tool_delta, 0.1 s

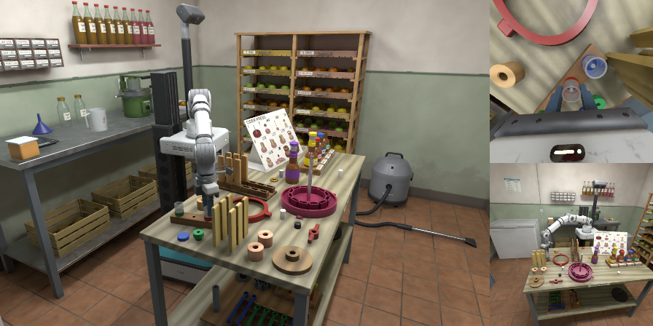R -137 579 1031, 0 100 0, 47 0 -88, 33. Base. Camera 647, 0 35 93, 100 0 0

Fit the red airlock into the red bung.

R500500491500500500492 B500500500
